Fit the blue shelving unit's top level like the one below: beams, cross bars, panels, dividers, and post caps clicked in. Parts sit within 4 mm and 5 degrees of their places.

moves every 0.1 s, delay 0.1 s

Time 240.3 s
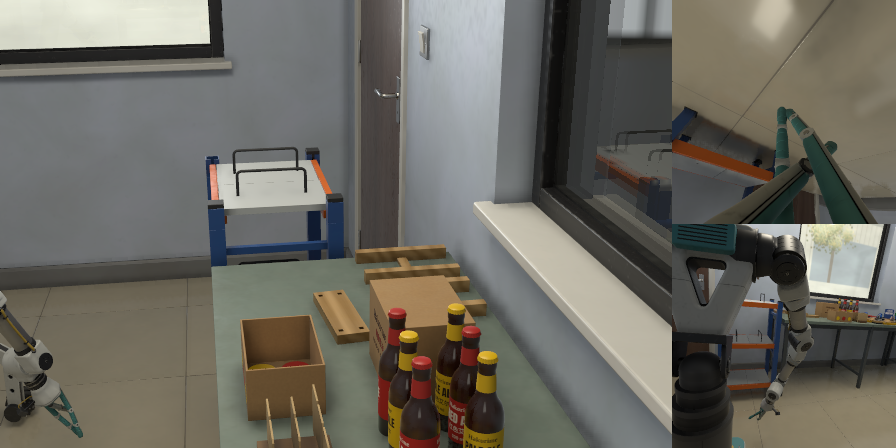C519 R314861818537590520470491595048t500580673i498508713m498497713e262711784

Rm501502500 B510524503
B514532503
B518539504
B520545505
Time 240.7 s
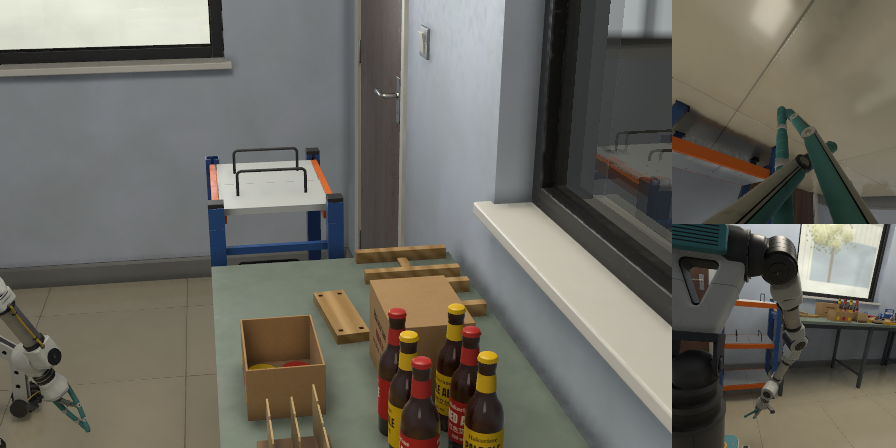C519 R319861827537590521469491595048t500579673i498508713m499497712e267711792

B522551506
R497497502 B524556507
B527561507
R497497501 B528564508
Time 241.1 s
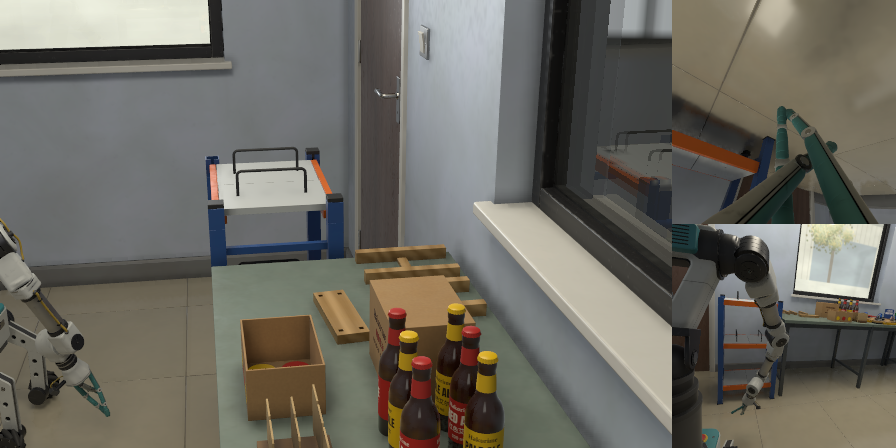C519 R329861850537590521468491594048t500579673i498508713m499497712e278711814

B529567508
B530568508
B530568508
B530567508
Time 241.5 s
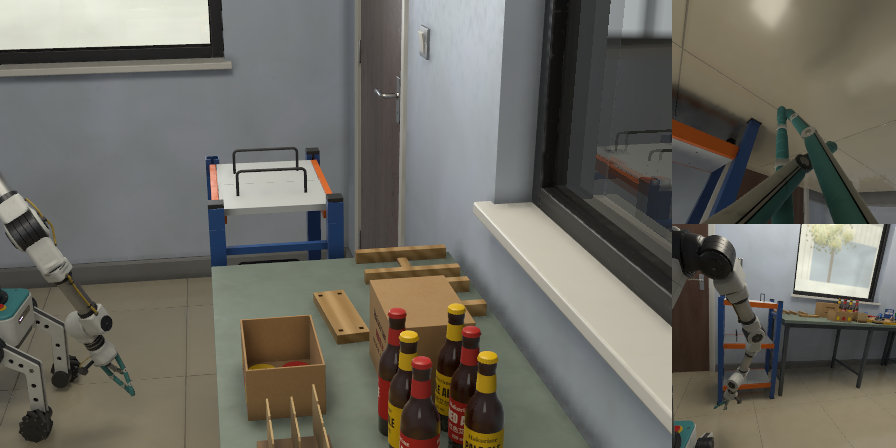C519 R342861880536591522466491593048t500579673i498508713m499497712e292711842

B529566508
B528564507
R499498501 B526560507
B524555507
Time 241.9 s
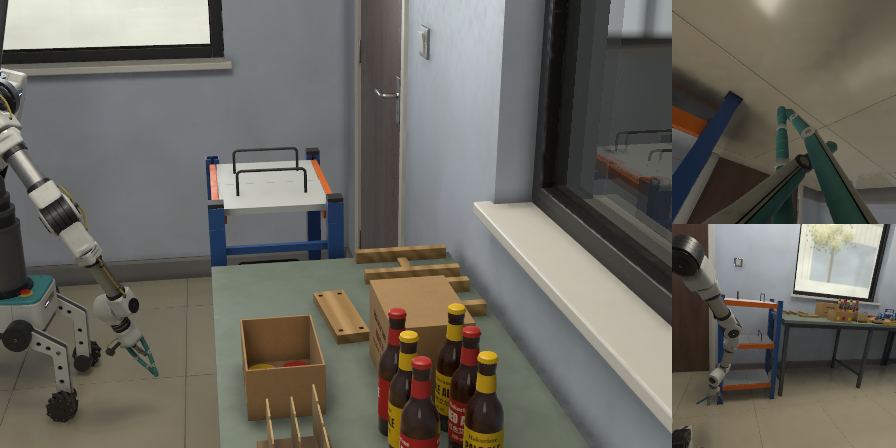C519 R354861910536591523464491593048t500579673i498508713m499497712e305711871

B521549506
B519543505
B516536504
B513529504
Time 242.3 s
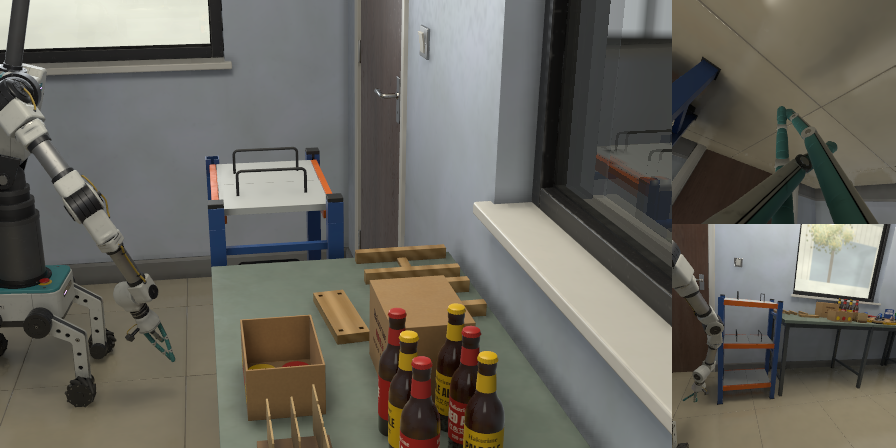C519 R364860934536591523462491592048t500579673i498508713m499497712e315711894

B509522503
R499498500 B506513502
B503506500
B505502500
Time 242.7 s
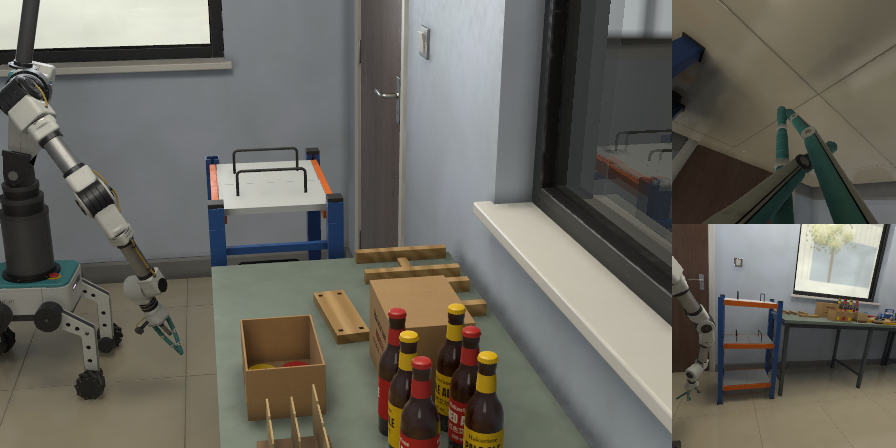C519 R368861944535591523461491592048t500579673i498508713m499497712e320711905

B511502500
B519505501
B528508502
B536511502
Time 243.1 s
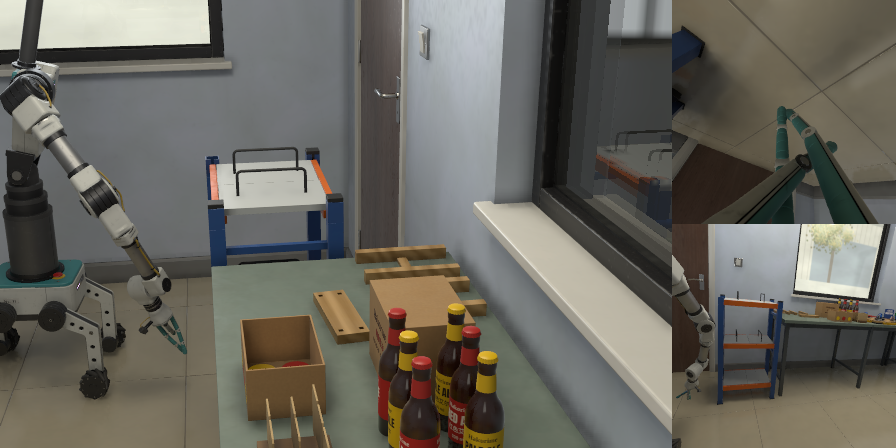C519 R372861945535590524461491592048t500579673i498508713m499497712e324711906

B543512502
B549514502
B554515503
B560516503
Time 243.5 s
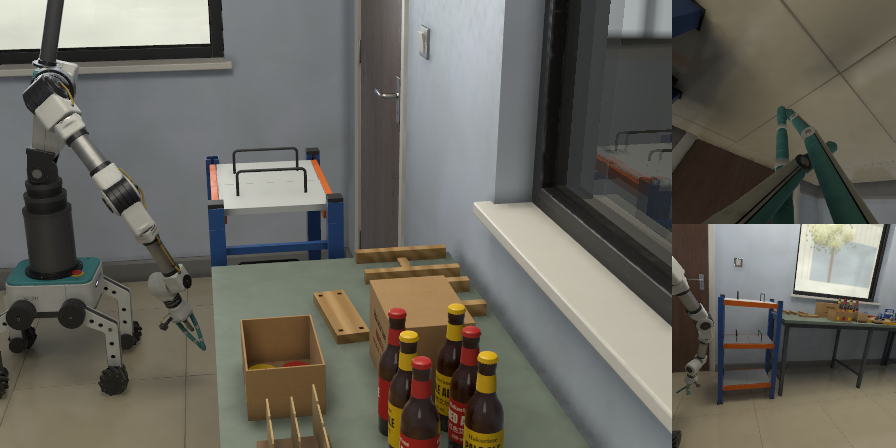C519 R389861952535590524461491591048t500579673i498508713m499497712e341711913

B564517504
B568518504
B570519504
B572520504
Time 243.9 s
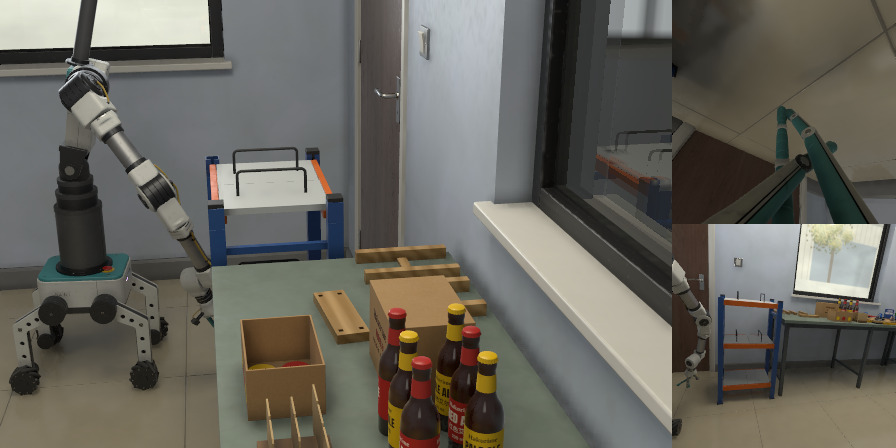C519 R414861962535590524460491591048t500579673i498508713m499497712e367711922

B573520504
B573520504
B572520504
B569519504
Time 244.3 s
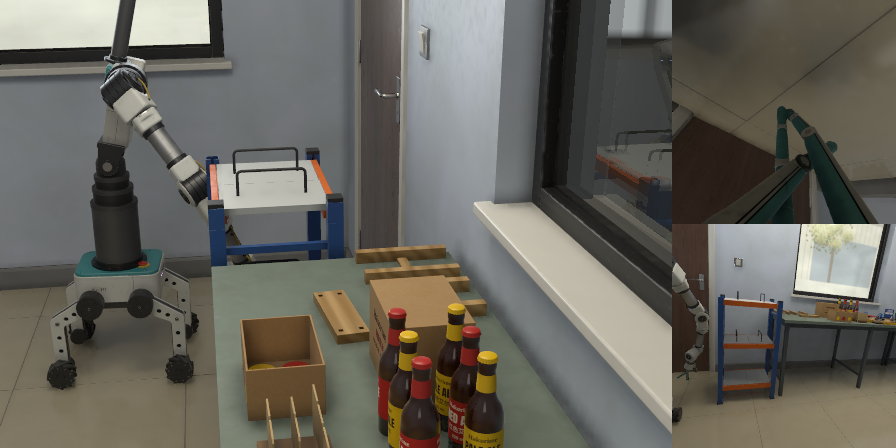C519 R444861974535591525459491591048t500579673i498508713m499497712e397711933

B566518504
B563517504
B559516503
B553515503
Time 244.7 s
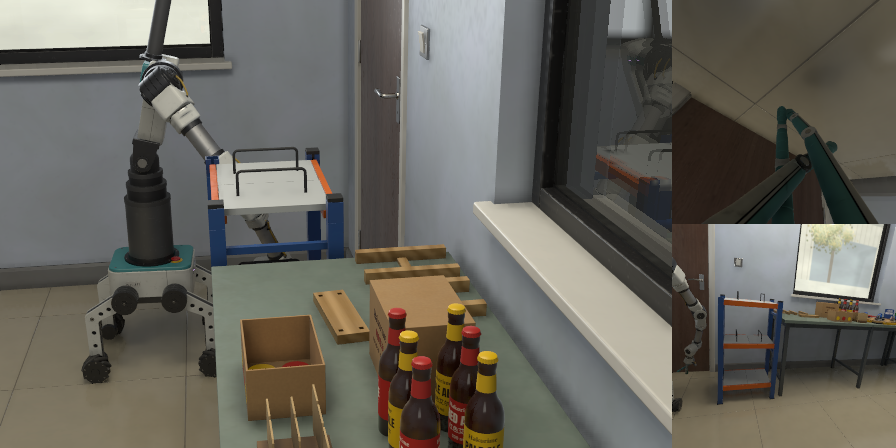C519 R471861986534591525458491590048t500579673i498508713m499497712e425711944

B547513503
B540511502
B533509502
B526507501
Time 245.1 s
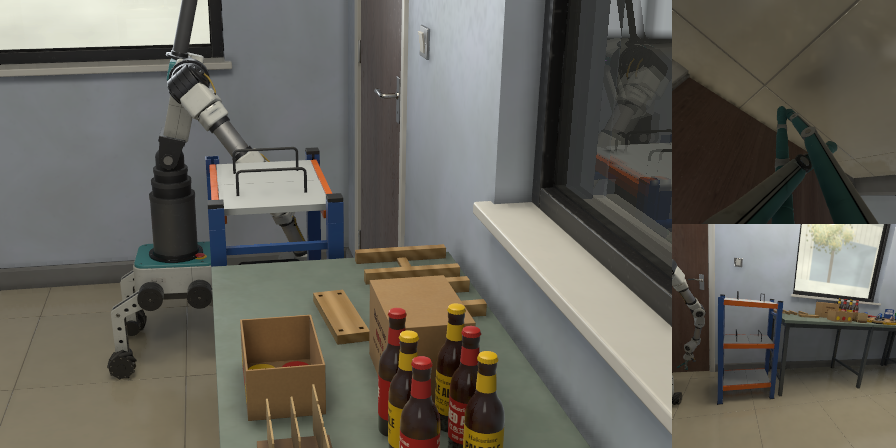C519 R491861994534591525457491590048t500579673i498508713m499497712e445711952

B518505501
B510502500
hold
hold
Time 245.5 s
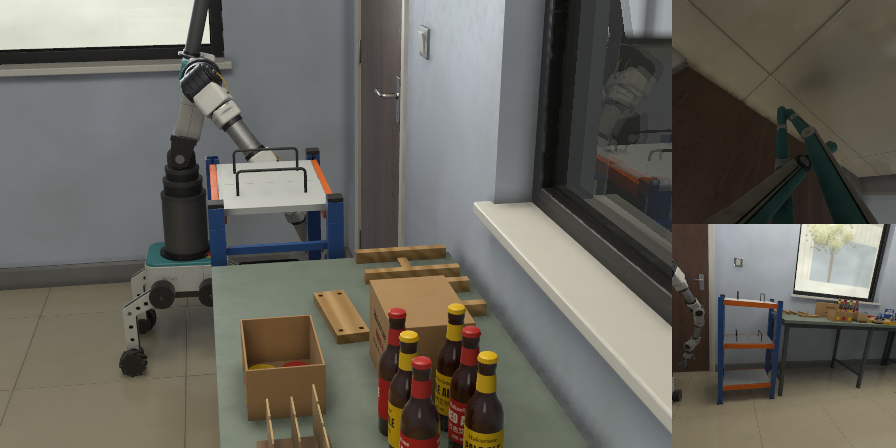C519 R499861997534591525457491590048t500579673i498508713m499497712e453711956

hold
hold
R497496497498500501500
R495494493495499502500
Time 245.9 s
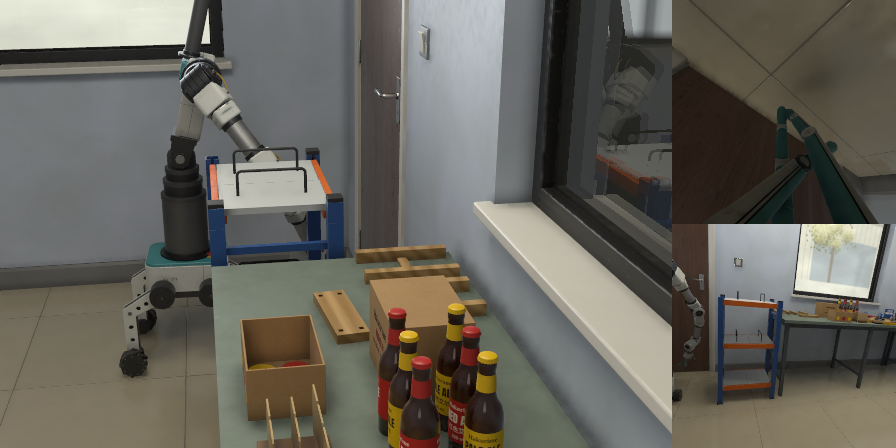C519 R499861997534590526457491590048t500579673i498508713m499497712e453711955

R493491486491498503500
R490489480487496504500
R487485474483495506500
R485483470480495508500e516481491
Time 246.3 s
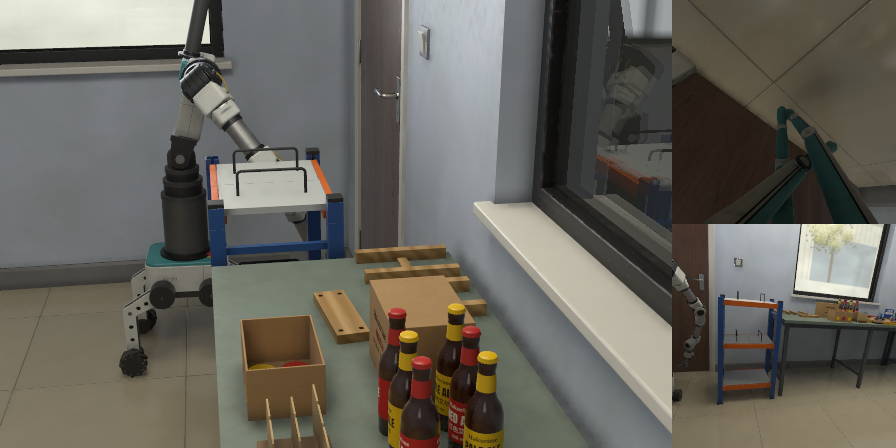C519 R497859993531593519455497589048t500579673i498508713m499497712e453709952

R484482468478495509500e519480497
R483483466477494509500e518483502
R483483466477494509500e515487504
R483484466477494509500e512490506
